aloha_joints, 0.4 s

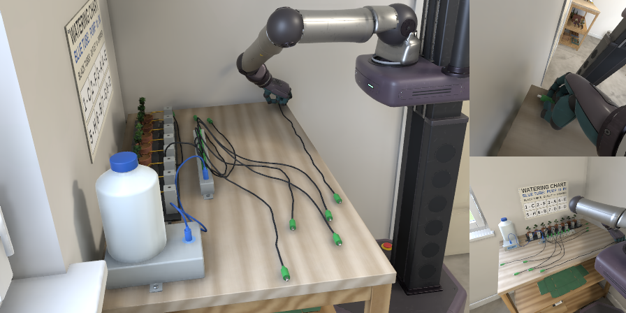R joints -14 84 -61 95 -142 -60 -43, 343 -303 864, -1 -38 -92, -100 4 0, 0, tips 18 36 105, 19 57 107, 6 43 64, -9 40 57, -21 40 52. Torso joints 772. Base. Camera 682 1354 1493, -9 -89 -44, -99 13 -5
[-0.245, 1.474, -1.065, 1.660, -2.485, -1.049, -0.758, 0.00, 0.018, 0.036, 0.105, 0.019, 0.057, 0.107, 0.006, 0.043, 0.064, -0.009, 0.040, 0.057, -0.021, 0.040, 0.052, 0.772, 0.000, 0.000, 0.000]

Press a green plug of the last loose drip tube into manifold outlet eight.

[-0.232, 1.302, -1.088, 1.524, -2.527, -1.407, -0.739, 0.00, 0.018, 0.043, 0.102, 0.020, 0.048, 0.103, 0.006, 0.045, 0.062, -0.010, 0.041, 0.055, -0.021, 0.042, 0.049, 0.773, 0.000, 0.000, 0.000]
